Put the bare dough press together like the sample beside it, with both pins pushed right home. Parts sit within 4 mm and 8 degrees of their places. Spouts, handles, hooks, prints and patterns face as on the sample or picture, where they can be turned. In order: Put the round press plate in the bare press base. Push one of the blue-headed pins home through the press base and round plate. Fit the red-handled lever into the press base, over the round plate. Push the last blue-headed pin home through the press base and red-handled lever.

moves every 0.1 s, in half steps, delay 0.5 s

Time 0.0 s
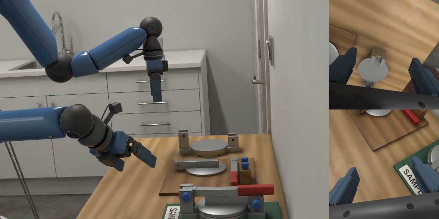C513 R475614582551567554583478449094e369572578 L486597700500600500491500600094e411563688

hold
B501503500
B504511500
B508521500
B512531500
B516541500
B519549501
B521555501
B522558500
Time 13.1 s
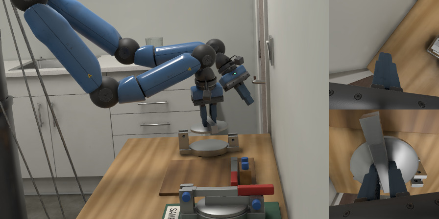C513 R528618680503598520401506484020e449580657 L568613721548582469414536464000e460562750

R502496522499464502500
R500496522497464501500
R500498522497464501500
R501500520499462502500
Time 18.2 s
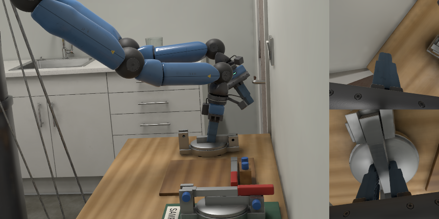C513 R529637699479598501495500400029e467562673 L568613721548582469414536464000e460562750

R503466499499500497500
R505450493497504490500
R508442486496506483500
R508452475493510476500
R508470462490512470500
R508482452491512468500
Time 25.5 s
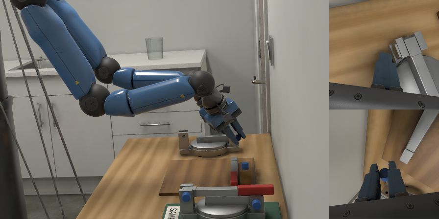C513 R548625655546583532420554474018e442584646 L547638710549582469446500416000e441578747

R498528542520506504500
R499520534508504501500
R498510521
hold
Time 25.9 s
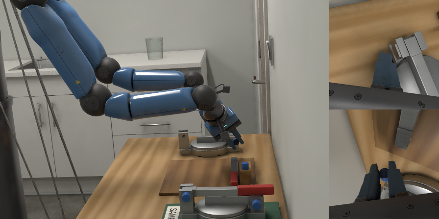C513 R548632666544576548415552494018e443583647 L547638710549582469446500416000e441578747

hold
hold
hold
hold
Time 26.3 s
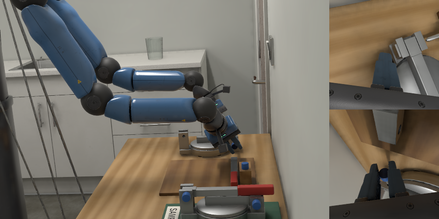C513 R548638675543571555413550504018e443583648 L547638710548582469446500416000e441578747

R500498504 L500498496
R502496512 L498498493
R502496518 L499498491
R502498522 L499498491
R501500524 L500498494
R499500523
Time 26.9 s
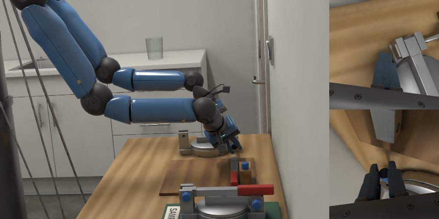C513 R547638675544571555413550504018e443583648 L547638710548582469446500416000e441578747

R501500520
hold
hold
hold
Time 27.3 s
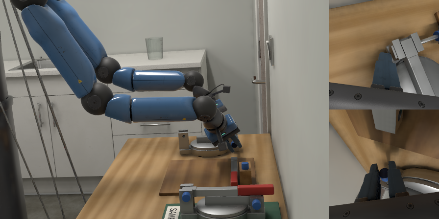C513 R548638678544571555413550504018e443583649 L547638708549582469446500416000e442577746

R500500517
R500500526 L501500498
R501500535
R502500539
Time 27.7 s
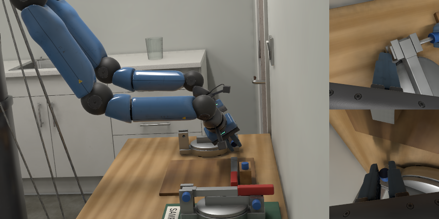C513 R548638680544571555413550504018e443583650 L547638708549582469446500416000e442577746

R502500538
R501500530
R500500522
hold
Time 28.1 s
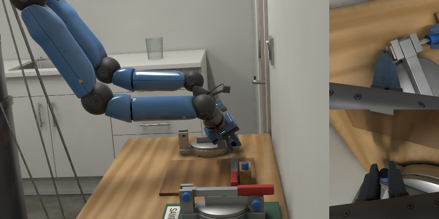C513 R548638683544571554413550504018e443583651 L547638708549582469446501416000e442577746

hold
R500500506502498501514 L500500500
R499500502 L500500504
L500496515
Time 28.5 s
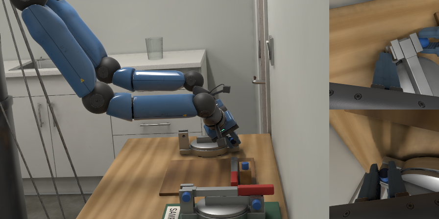C513 R548638688544572554413550504018e444583653 L547638708549582469446500416000e442577746

R499500502 L501492524
L500492517
hold
hold
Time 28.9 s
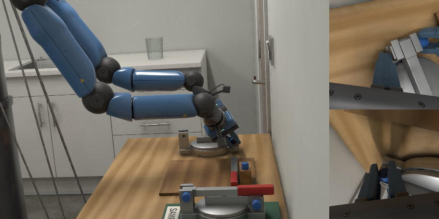C513 R548638688544572555413550504018e444583653 L547638708549582469446500416000e442577746

hold
hold
hold
hold
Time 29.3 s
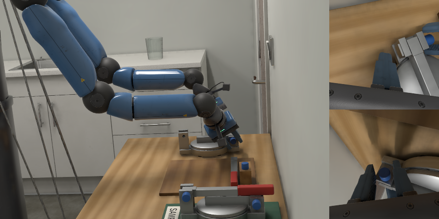C513 R548638689543571555413550504032e444583653 L547636712549582469446500416000e441578747

R493488491 L494488504
R486476481 L483476510
R482472469491502505500 L462466526
R481472460483506510500 L444462538
R485480457475508514500 L431464548
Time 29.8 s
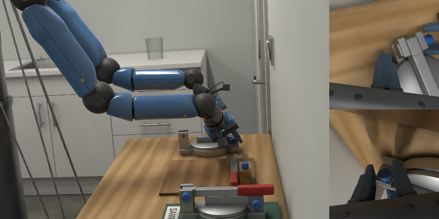C513 R548638688543571555413550504032e444583653 L547636711548582469446500416000e441578747

R491490453472510517500 L427468555
R497494449471510519500 L427470555
R498498445471510519500 L433474549
R496498440469510518500 L448480533
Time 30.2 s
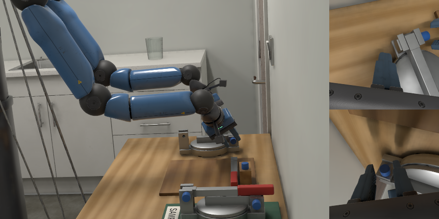C513 R546634684542573553412548503032e441584652 L543632714549582469446500416000e436581749

R495498438469510518500 L467486519
R495496436471512519500 L484494509
R498496435471512519500
R498498435469510518500
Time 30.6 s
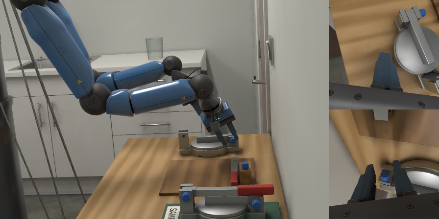C513 R543631674536587534407538501032e442584652 L527624726549582469446500416000e420589755

R497498436469510518500
R497496438471510519500
R494494439471510519500
R493494441471510519500
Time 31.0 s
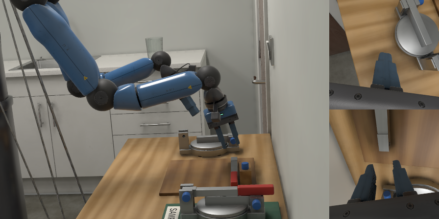C513 R542630660525596511403525502032e448581652 L519621731549582469446500416000e413591756

R495494448472510517500
R497494464480506513500
R497494480488504508500
R497496490494502504500
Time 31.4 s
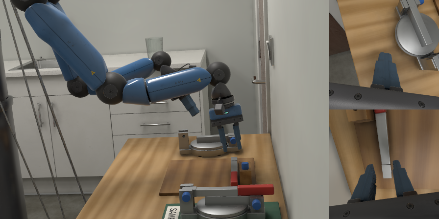C513 R542630646511599488401512505032e455576652 L519621731549582469446500416000e413591756

hold
hold
hold
R501514498
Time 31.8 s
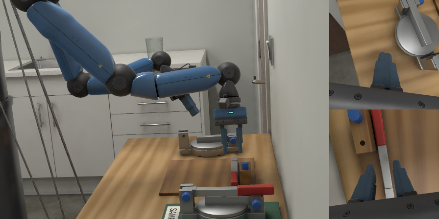C513 R541629635498595469401501511032e462570652 L519621731549582469446500416000e413591756

R501532496499500497500
R501546496
R501552496
R500542494
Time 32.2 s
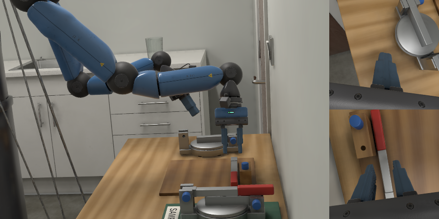C513 R540628634495594466401499512032e463570652 L519621731549582469446500416000e413591756

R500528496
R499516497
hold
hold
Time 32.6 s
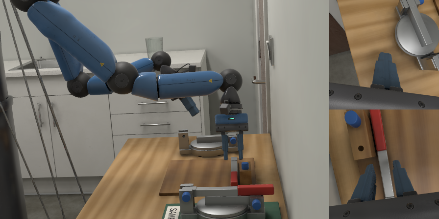C513 R541635633496594466401500512032e464569652 L519621731549582469446500416000e413591756

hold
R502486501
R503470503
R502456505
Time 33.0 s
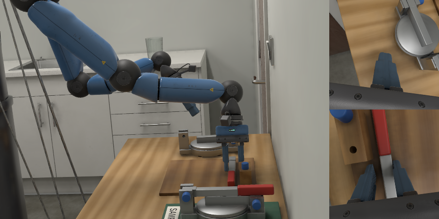C513 R541642632496594466401500512033e465568652 L519621731549582469446500416000e413591756

R502448507
R500454506
R500464504
R499482502
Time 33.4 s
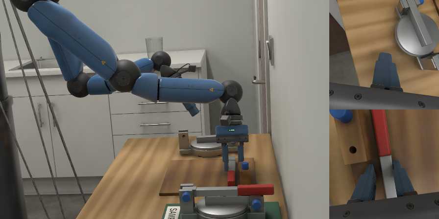C513 R541641632496594466401500512032e465568652 L519621731549582469446500416000e413591756

R499494502
hold
hold
R489500506500504500500
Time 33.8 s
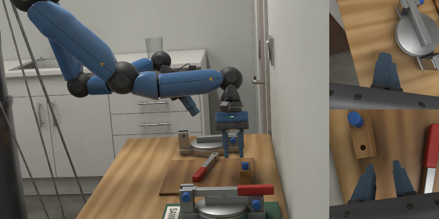C513 R541631634497594466401501512032e463570652 L519621731549582469446500416000e413591756

R476500516500508500500
R460500529500514500500
R445498541500520500500
R437498544500522500500
R439502545501520503500
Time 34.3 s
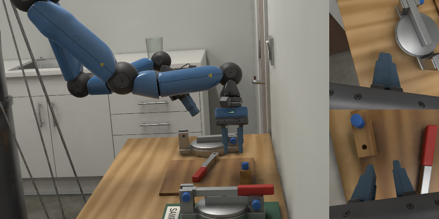C513 R541628634497594466401501512032e463570652 L519621731549582469446500416000e413591756

R453520533501516503500
R467538517500512500500
R481548503
R494548498
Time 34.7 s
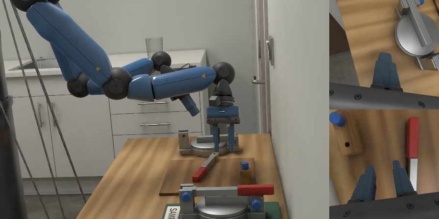C513 R533628640493594466402501522032e457575655 L519621731548582469446500416000e413591756

R498538495
R499526497
R498514499
hold
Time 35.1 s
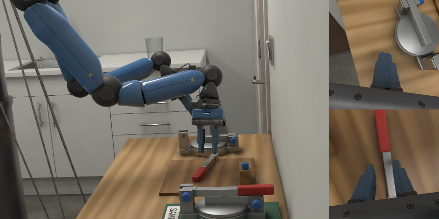C513 R522632647489594468406500534032e449580657 L519621731549582469446500416000e413591756

hold
hold
R500498500500500500468
hold
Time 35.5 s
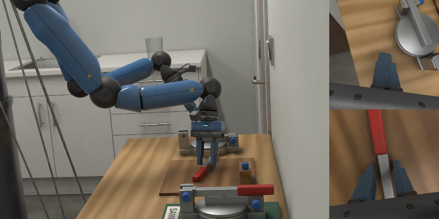C513 R521641647488594468406500534032e449580657 L519621731548582469446500416000e413591756

hold
R500500500
hold
hold
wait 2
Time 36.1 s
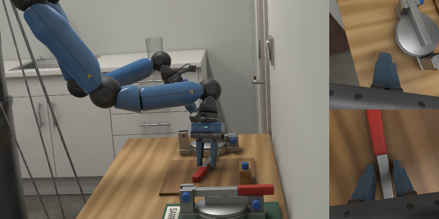C513 R521642647489594468406500534032e449580656 L519621731548582469446500416000e413591756

hold
hold
hold
R503502499
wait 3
R500484500
R499466502500498500500
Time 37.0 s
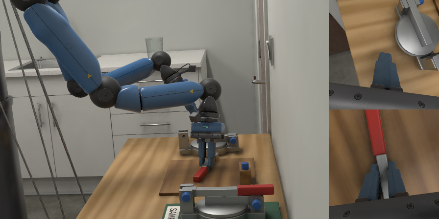C513 R521642647489594468406500534017e449580656 L519621731549582469446500416000e413591756

R502450512500486500500
R505444521500474500500
R503452529500466500500 L497498501
R504464534501464503500
R507470537501462503500
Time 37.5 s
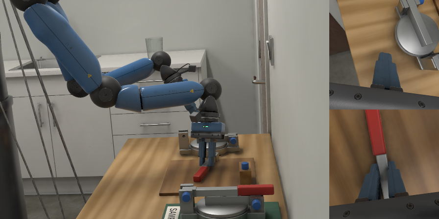C513 R521640647489594468406500534017e449580656 L519621731549582469446500416000e413591756

R507472537500462500500
R506476539500464500500
R505476541500464500500
R506476543501464498500
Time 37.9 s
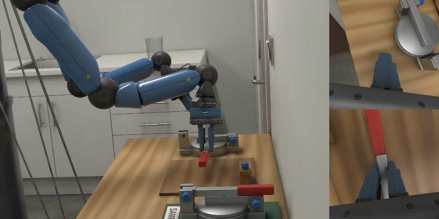C513 R522630651494594467402500518017e447581658 L519621731549582469446500416000e413591756

R506480545501464498500
R506482545500462500500
R506482545500462500500
R506484545502464501500
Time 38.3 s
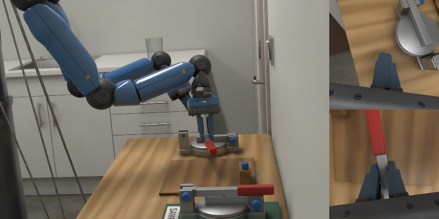C513 R524624659503594467401499489017e445582661 L519621731548582469446500416000e413591756

R506486545502464501500
R506488545500462500500
R506490545501462498500
R505492543501464498500
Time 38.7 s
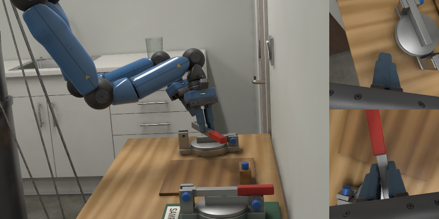C513 R525620669513594469408500461017e443582664 L519621731549582469446500416000e413591756

R505494541500464500500
R506496539500464500500
R505498536501464498500
R504500534501462498500
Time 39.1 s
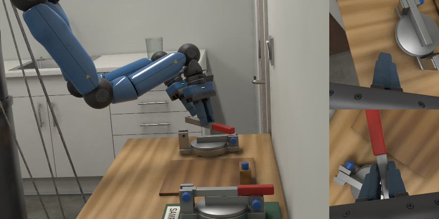C513 R527617679521595475423500436017e442582666 L519621731548582469446500416000e413591756

R505502532500462500500
R504504527498464499500
R504508523499464497500
R503510519501464498500
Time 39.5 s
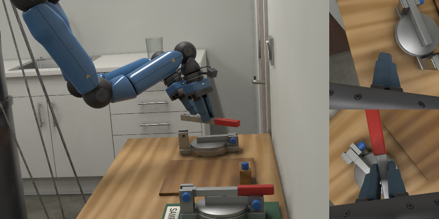C513 R528616688527594482444500417017e441582668 L519621731549582469446500416000e413591756

R504514512500466500500
R502522507500476500500
R499528502500490500500
R500520500500496500500
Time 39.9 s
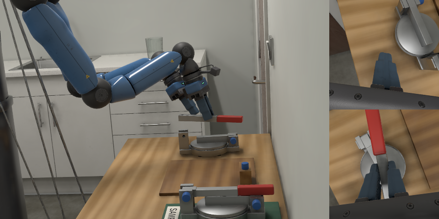C513 R529617695532594490469500405017e440583669 L519621731549582469446500416000e413591756

hold
hold
hold
hold
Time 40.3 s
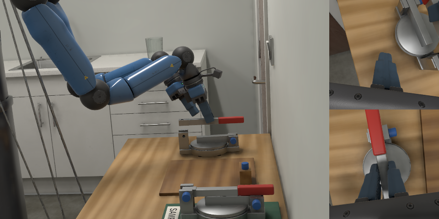C513 R530620698534594498493500400017e439584668 L519621731548582469446500416000e413591756

hold
R497496501
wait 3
R498498499504502500500 L500498500521538485532
R497496501510502497500 L500498500543576472500
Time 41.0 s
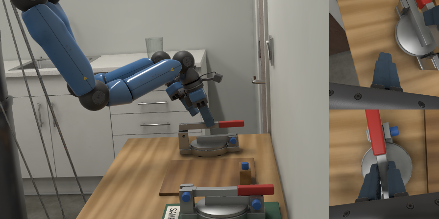C513 R530623698534594498495500400017e438584667 L519621731549582469446500416000e413591756

R494492504519502497500 L500500500552588467500
R493490508527502498500 L498500499552588467500
R492488510531502497500 L498500499552588467500
R492488510533502498500 L500498500549582468500
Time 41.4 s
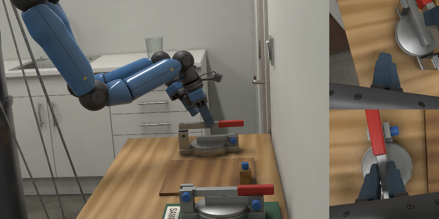C513 R530623699534594499495500400017e438584667 L519621731549582469443503418000e413591756

R491486512533502498500 L503496497530556478500
R491486512533502498500 L505494493510530487500
R493484512534502496500 L512492492501522487500
R490484513534502496500 L516488491500526485500
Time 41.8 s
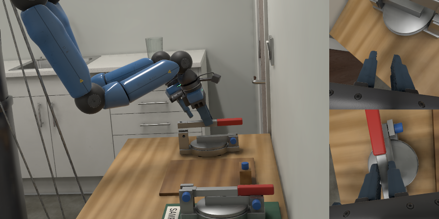C513 R529621700535593513493516402017e436586665 L519621731548582469412543478032e413591757

R490486513531502497500 L519484490500530485500
R491486512529502497500 L520482493500532485500
R494488509522502498500 L520480493502534484500
R497492503513502499500 L519480495502534484500
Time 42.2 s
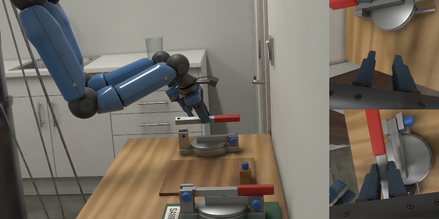C513 R527619702537586535492541409017e431588660 L520621730549580465420557519032e414591757

L521480495500532483500
R497498501503500499500 L522480494500532483500
R499498502 L518480492502532484500
L517480490503532482500
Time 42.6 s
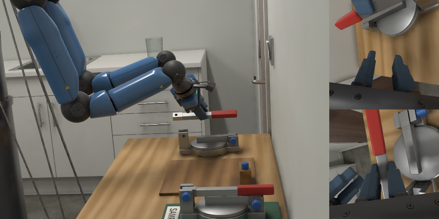C513 R525616705540575553492561421017e426590657 L525617728549574454434566537032e417590758

L514482486503532482500
L512484481502532484500
L510488476502532484500
L507492471501534486500
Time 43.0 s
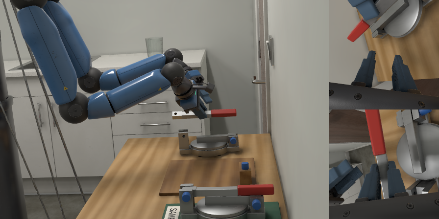C513 R525615705540572556492564424017e424590656 L529613726545569443455573552032e423588759

L502494462500534485500
L499496459500530485500
L497502464500522489500
L497502475500514494500
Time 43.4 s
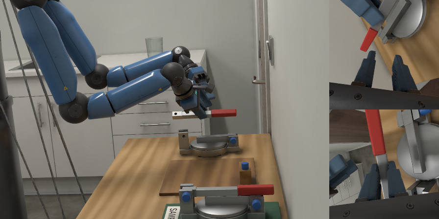C513 R525615705541572556492564424017e425590656 L533609723538564434479576561032e430585760

L496500488
L497498497501502498500
hold
hold
